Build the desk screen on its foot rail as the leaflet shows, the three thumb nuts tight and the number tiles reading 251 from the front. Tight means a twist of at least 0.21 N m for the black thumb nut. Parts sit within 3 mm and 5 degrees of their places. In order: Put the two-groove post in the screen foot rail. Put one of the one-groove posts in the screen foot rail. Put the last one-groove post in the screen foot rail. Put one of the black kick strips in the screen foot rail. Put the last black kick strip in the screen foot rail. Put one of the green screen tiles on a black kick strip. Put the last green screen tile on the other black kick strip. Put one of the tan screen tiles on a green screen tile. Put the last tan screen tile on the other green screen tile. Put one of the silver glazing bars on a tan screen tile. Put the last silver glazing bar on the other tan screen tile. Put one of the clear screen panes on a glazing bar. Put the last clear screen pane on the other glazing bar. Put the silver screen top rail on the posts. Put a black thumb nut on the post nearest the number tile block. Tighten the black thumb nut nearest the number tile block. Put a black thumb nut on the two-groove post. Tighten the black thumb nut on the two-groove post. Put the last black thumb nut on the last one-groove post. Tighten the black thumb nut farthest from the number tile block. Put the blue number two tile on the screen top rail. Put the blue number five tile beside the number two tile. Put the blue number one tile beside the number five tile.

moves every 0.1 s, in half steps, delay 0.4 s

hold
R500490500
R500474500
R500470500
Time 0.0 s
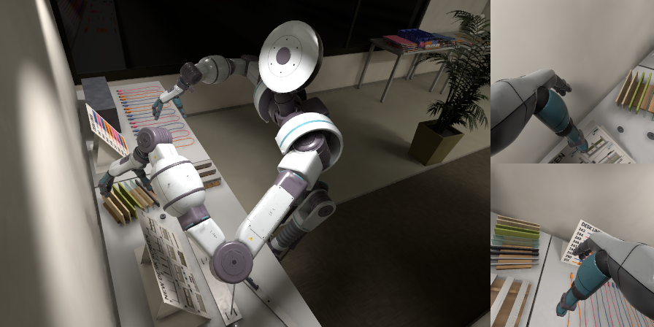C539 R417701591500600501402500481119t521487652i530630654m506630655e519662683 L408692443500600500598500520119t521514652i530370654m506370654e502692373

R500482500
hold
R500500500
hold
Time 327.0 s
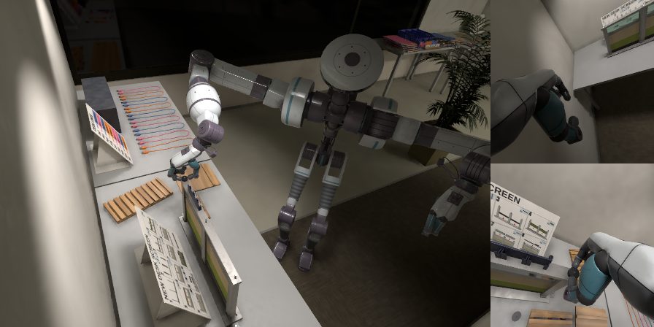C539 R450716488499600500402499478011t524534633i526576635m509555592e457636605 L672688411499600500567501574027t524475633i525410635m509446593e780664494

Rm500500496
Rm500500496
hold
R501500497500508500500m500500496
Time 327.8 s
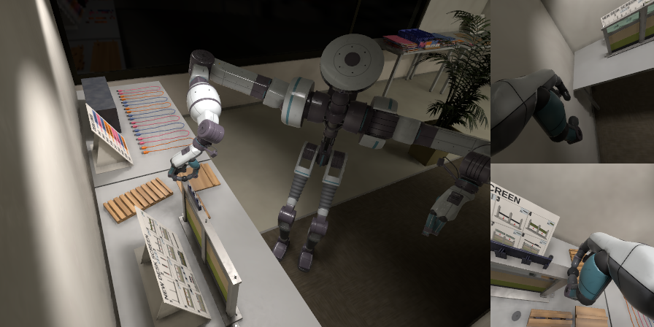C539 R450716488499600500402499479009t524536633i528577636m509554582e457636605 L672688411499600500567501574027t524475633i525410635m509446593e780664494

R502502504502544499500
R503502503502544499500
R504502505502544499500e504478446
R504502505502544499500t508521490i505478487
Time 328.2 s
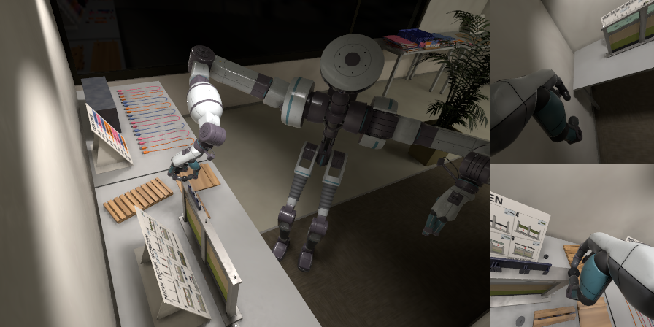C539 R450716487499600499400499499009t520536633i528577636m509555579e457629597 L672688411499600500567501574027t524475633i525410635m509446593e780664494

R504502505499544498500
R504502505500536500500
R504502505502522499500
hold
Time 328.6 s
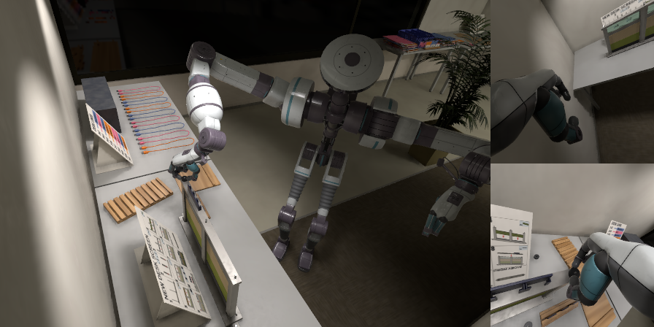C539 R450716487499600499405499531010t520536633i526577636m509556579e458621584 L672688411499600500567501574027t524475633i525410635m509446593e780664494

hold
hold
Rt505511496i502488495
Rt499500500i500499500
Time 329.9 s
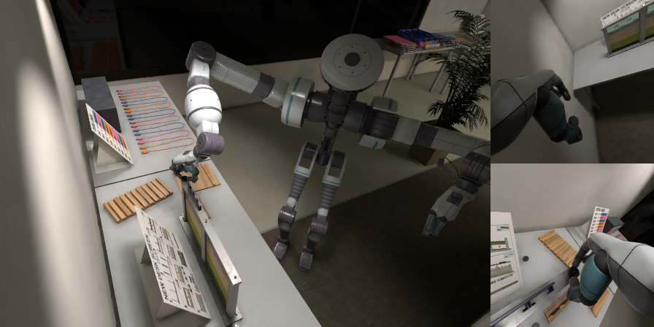C539 R451716488499600500413499549015t519533633i526581637m509556579e459619579 L672688411499600500567501574027t524475633i525410635m509446593e780664494

Ri500499500m500499506
Rm500499505
hold
hold
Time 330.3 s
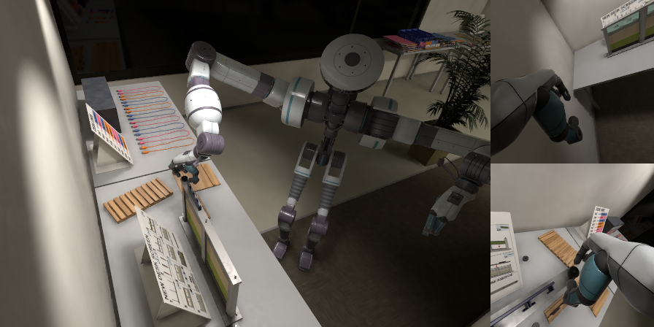C539 R451716488499600500413499549025t523527634i525590635m509555588e459619579 L672688411499600500567501574027t524475633i525410635m509446593e780664494

R491468495500492500500
R483442490500482500500
R472446484500470500500
R466480482500464500500
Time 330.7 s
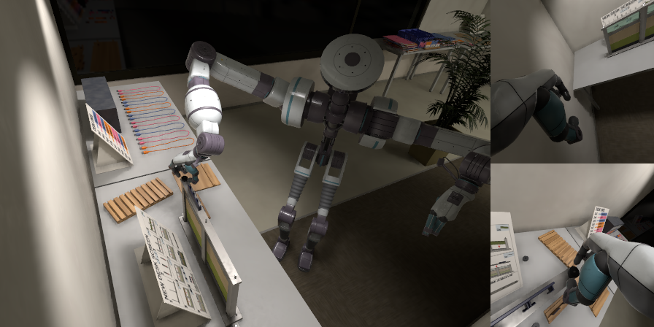C539 R451716488499600500413499549024t524528633i525589635m509554593e459619579 L672688411499600500567501574027t524475633i525410635m509446593e780664494

R460500478500460500500
R459506476498458501500e491530534
R458508477498458501500e491534534
R458510478498458501500e491536534
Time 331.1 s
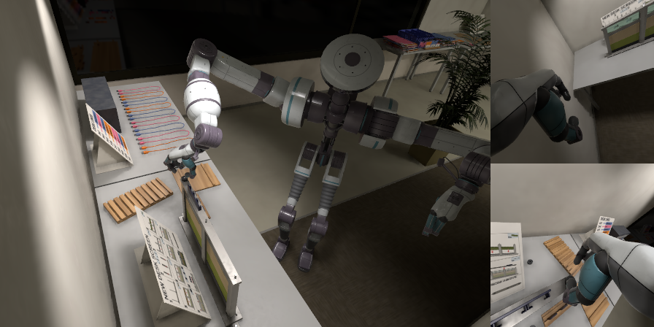C539 R446708485499600500406499533024t524528633i525589635m509554593e460618584 L672688411499600500567501574027t524475633i525410635m509446593e780664494

R461510479498458501500
R462510477498460501500
R460510478498460501500
R458512478498458501500
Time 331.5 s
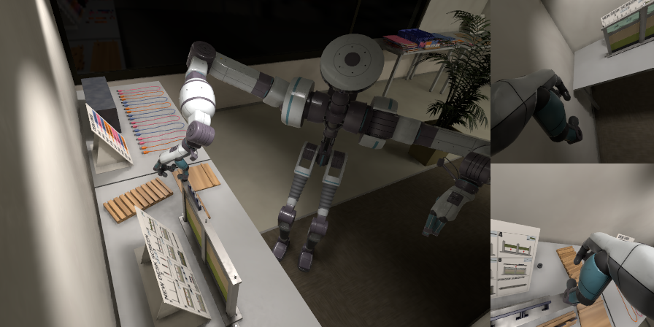C539 R438709480500600501400500505024t524528633i525589635m509554593e458623590 L672688411499600500567501574027t524475633i525410635m509446593e780664494

R458512478498458501500
R460514478498458501500
R460512478498460501500
R460514478498460501500
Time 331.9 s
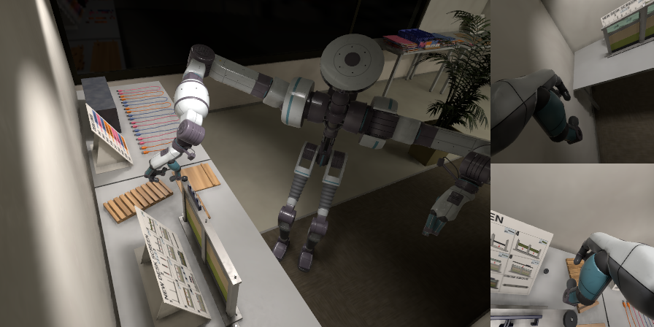C539 R430711476500600501403500477024t524528633i525589635m509554593e457628595 L672688411499600500567501574027t524475633i525410635m509446593e780664494

R460512478498458501500
R458512478498458501500e495524509
R458512478497460499500
R458516478497460499500
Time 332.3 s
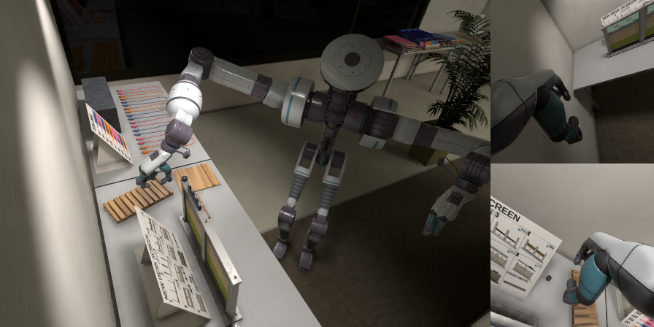C539 R422713471499600501413500450024t524528633i525589635m509554593e456632597 L672688411499600500567501574027t524475633i525410635m509446593e780664494

R460526478498460501500
R464542481498462501500
R473574487497474499500
R485604495497486499500
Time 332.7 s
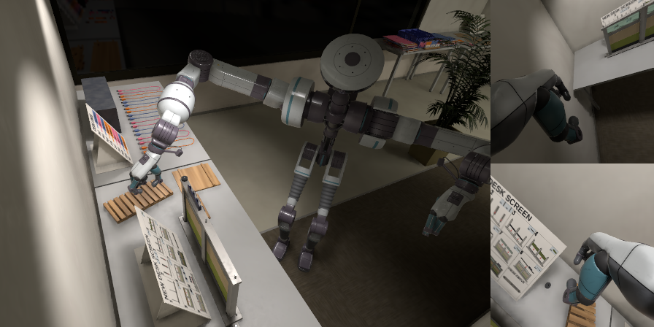C539 R414715467499600501431500428024t524528633i525589635m509554593e455634596 L672688411499600500567501574027t524475633i525410635m509446593e780664494

R496622500e492526464
R498624501e493526462
R501624502e493528457
R501624502e493532453
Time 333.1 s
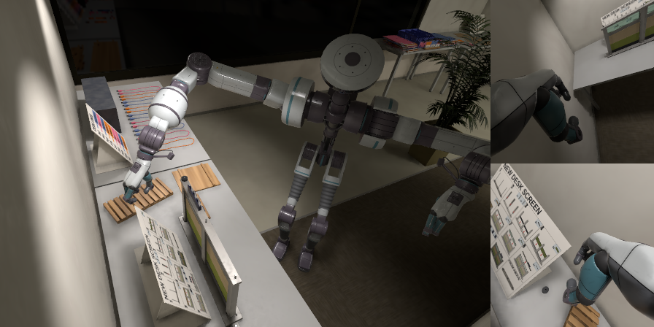C539 R409728463500600500446500416023t524528633i525589635m509554593e454637590 L672688411499600500567501574027t524475633i525410635m509446593e780664494

R501624502
R499618503
R501588502
R503554501
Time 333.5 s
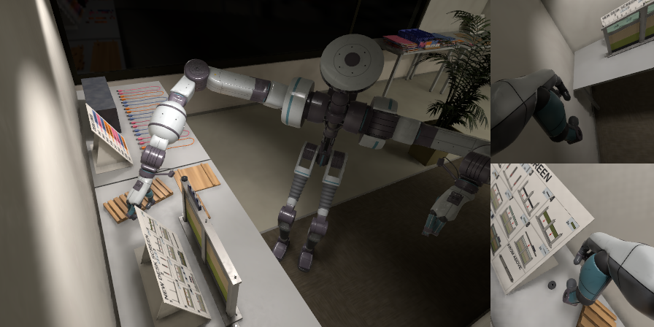C539 R408749463500600500446500416023t524528633i525589635m509554593e453641583 L672688411499600500567501574027t524475633i525410635m509446593e780664494

R502524499
R500510500
R498504501
hold
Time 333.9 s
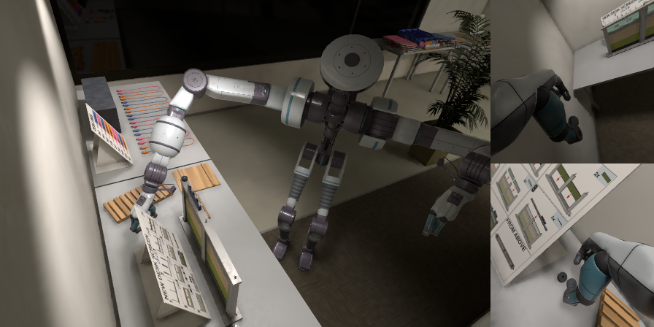C539 R408771463500600500446500416023t524528633i525589635m509554593e452648572 L672688411499600500567501574027t524475633i525410635m509446593e780664494

hold
hold
hold
R504526498
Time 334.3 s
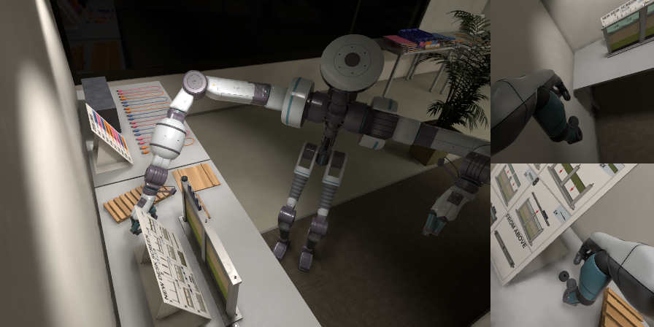C539 R408772463499600499446499416023t524528633i525589635m509554593e452648571 L672688411499600500567501574027t524475633i525410635m509446593e780664494

R507550495
R506560498
R500546496
R498532501501502502500
R501520502
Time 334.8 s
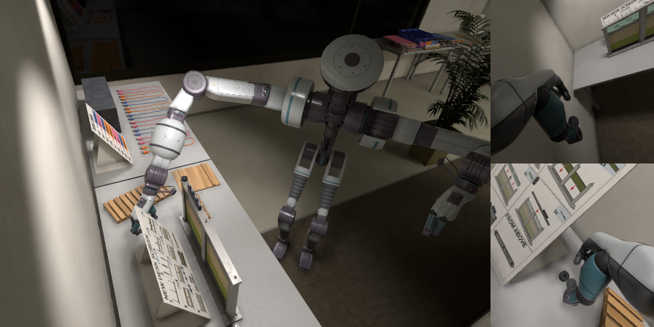C539 R409775463500600499446499416023t524528633i525589635m509554593e452651569 L672688411499600500567501574027t524475633i525410635m509446593e780664494

R501508502
R501508502
hold
Ri500500501
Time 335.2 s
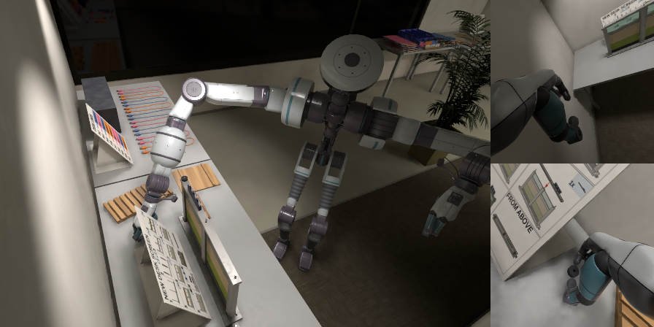C539 R409784462499600500446500416023t524528633i525588635m509554593e452655566 L672688411499600500567501574027t524475633i525410635m509446593e780664494

R499506503
Ri500501502
hold
Rt500503500i500498501
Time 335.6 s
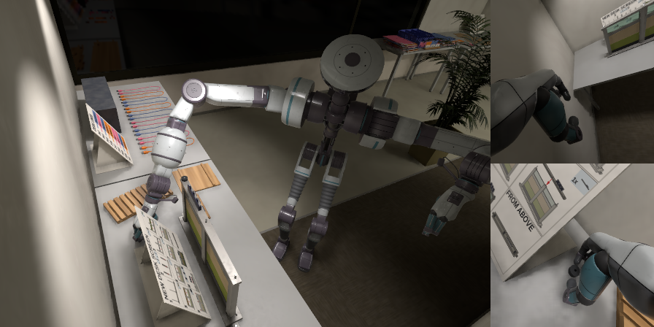C539 R409784462499600499446499416023t524528633i525588634m509554593e452656567 L672688411499600500567501574027t524475633i525410635m509446593e780664494

Rt500505501i500496501
Rt500504500
Rt500503500i500496501
Ri500496501
Rt500502500i500496501
Rt500502500i500496501
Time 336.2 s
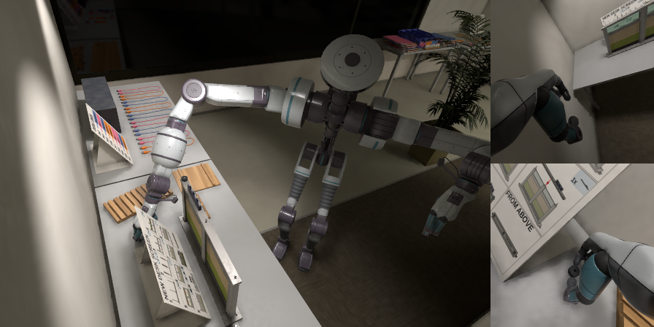C539 R409784462499600499446499416017t524532633i525584635m509554593e452656567 L672688411499600500567501574027t524475633i525410635m509446593e780664494

Rt500503500i500496501
Rt500499500i500500501
Rt500500499i500499500m500500499
Rt501503498i501497499m500499496
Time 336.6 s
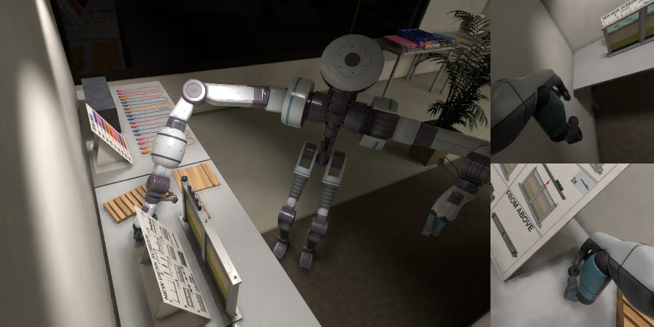C539 R409784462499600499446499416012t524534633i526580635m509554593e452656567 L672688411499600500567501574027t524475633i525410635m509446593e780664494

Rt501505498
R501500502m500500496
R501492502t500505499i500496499m500500496
R501484502i500495499m500500496
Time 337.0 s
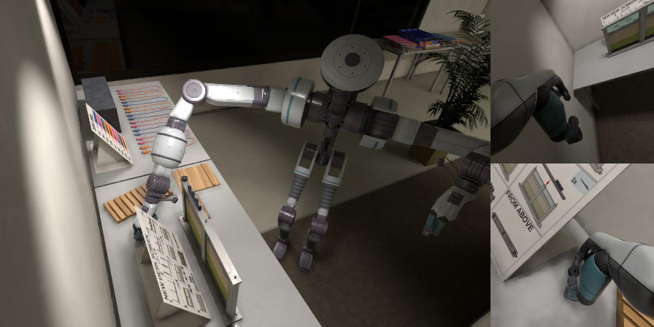C539 R409784462499600499446499416012t524535633i526578634m509554591e452656567 L672688411499600500567501574027t524475633i525410635m509446593e780664494

R500472500m500500496
R502440499t501505499m500500496e500464522
R503408497i501495498m500500496e502450536 Le497500499
R503386497e503446544
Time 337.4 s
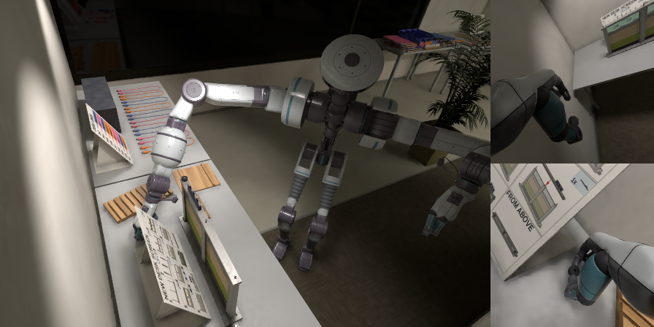C539 R409783462499600500446499416010t524536633i526578635m509554586e452655567 L672688411499600500567501574027t524475633i525410635m509446593e780664494

R504388500m500501497
R501382497499500498500
R499384498
R499386498
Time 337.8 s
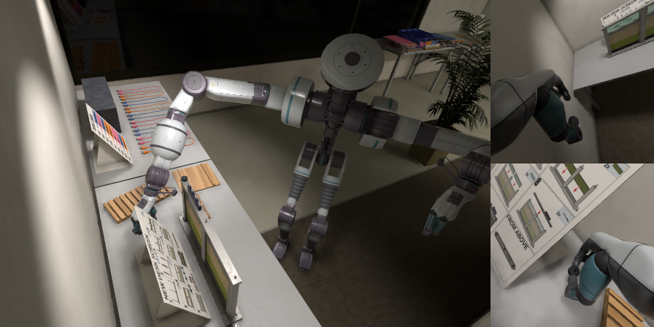C539 R409767462498600500446499416010t524536633i526578635m509554581e452647574 L672688411499600500567501574027t524475633i525410635m509446593e780664494

R501384497e506480545
R502384499
R506386498
R521392489
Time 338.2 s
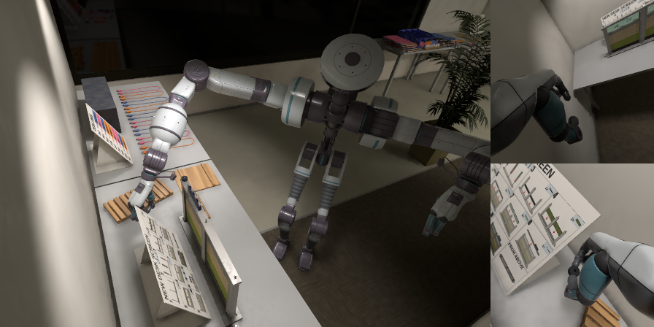C539 R409744462499600499446498416010t524536633i526578635m509555579e453639584 L672688411499600500567501574027t524475633i525410635m509446593e780664494

R541404479
R568430465
R589456458
R602476453
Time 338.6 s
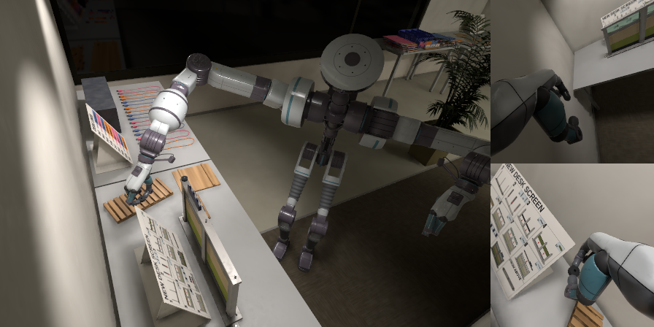C539 R410724462499600499446499416010t524536633i526578635m509555579e454636590 L672688411499600500567501574027t524475633i525410635m509446593e780664494

R603480450e510462461
R603484450
R604484452499498498500
R605482451
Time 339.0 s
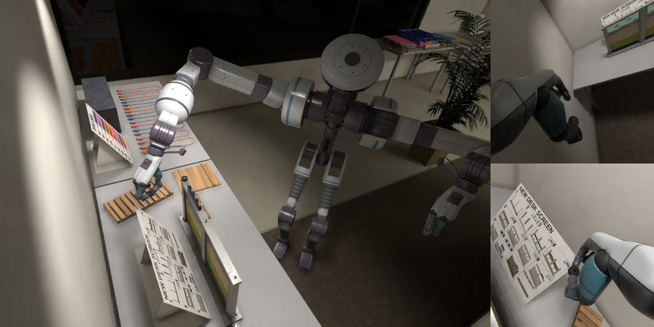C539 R427710455499600499445499416010t524536633i526578635m509555579e457627588 L672688411499600500567501574027t524475633i525410635m509446593e780664494

R605484451
R604486452e518462440
R604488452e520466435
R604494452e523466432
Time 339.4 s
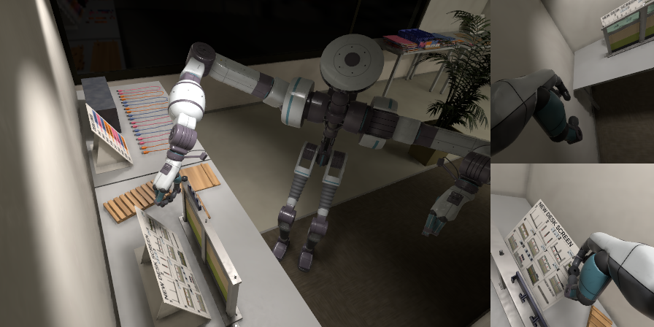C539 R448707445499600499446499416010t524536633i526578635m509555579e459619578 L672688411499600500567501574027t524475633i525410635m509446593e780664493

R600500454e526468428
R574506465e520480444
R544512480e511492465
R517510493e503500486
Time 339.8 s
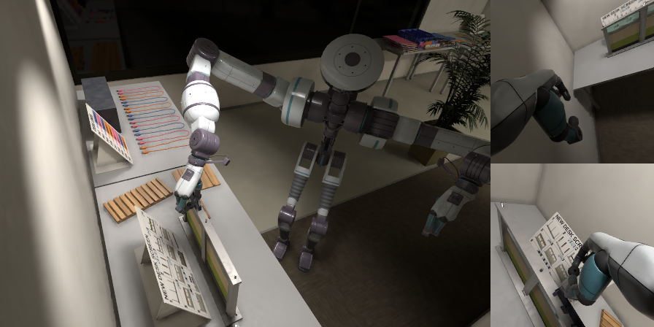C539 R469705436499600500446499416010t524536633i526578635m509555579e464611565 L672688411499600500567501574027t524475633i525410635m509446593e780664494

R504508500
hold
hold
hold
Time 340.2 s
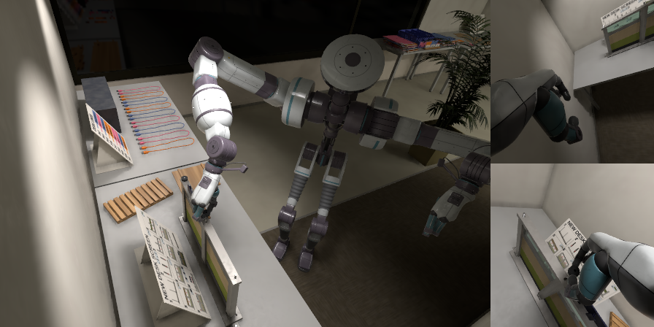C539 R480707431499600500446499416010t524536633i526578635m509555579e467608557 L672688411499600500567501574027t524475633i525410635m509446593e780664494

hold
hold
R497514503
R494526507
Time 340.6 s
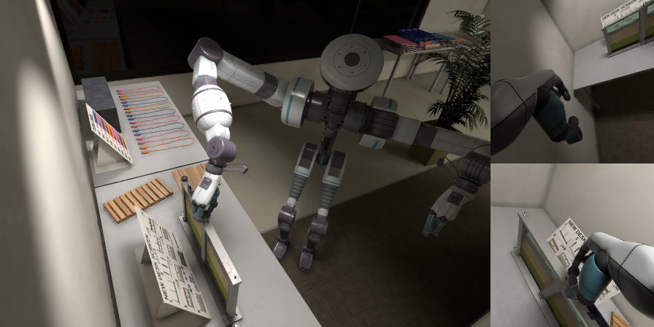C539 R479707431499600500446499416010t524536633i526578635m509555579e466608557 L672688411499600500567501574027t524475633i525410635m509446593e780664494

R496530506
R498522501498500501500
R499516498
R500514500
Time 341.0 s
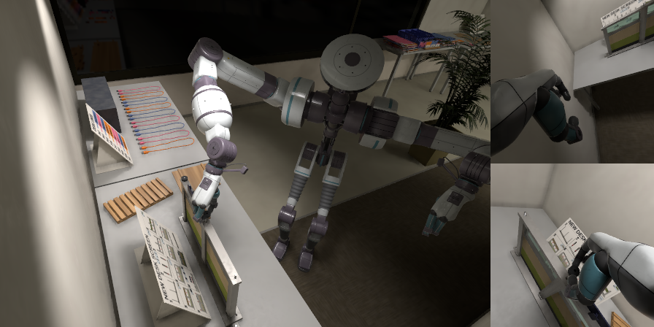C539 R479710432499600500446499416010t524536633i526578635m509555579e466609557 L672688411499600500567501574027t524475633i525410635m509446593e780664494

hold
hold
hold
hold
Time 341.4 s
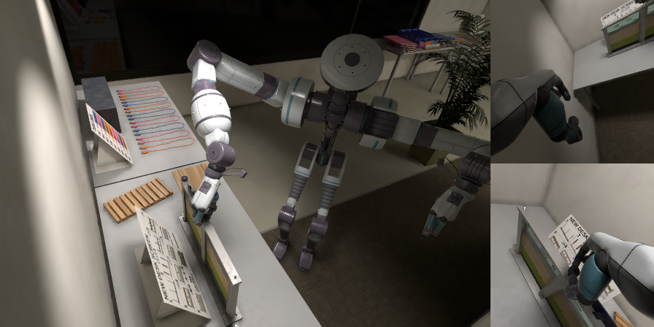C539 R479714432499600499446498416010t524536633i526578635m509555579e465611556 L672688411499600500567501574027t524475633i525410635m509446593e780664494

R499502503
R498502501
hold
R498500496
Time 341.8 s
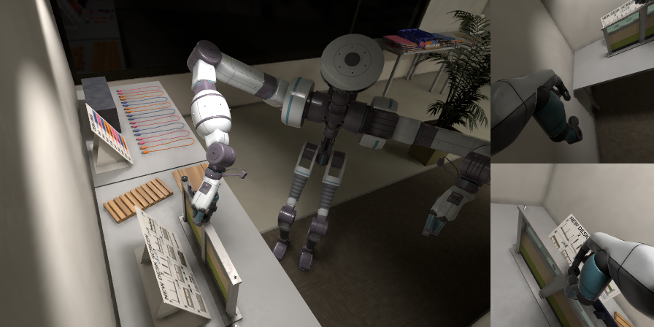C539 R479714432499600499446498416010t524536633i526578635m509555579e465611556 L672688411499600500567501574027t524475633i525410635m509446593e780664494

R500500496
R503500497
R504500498
hold
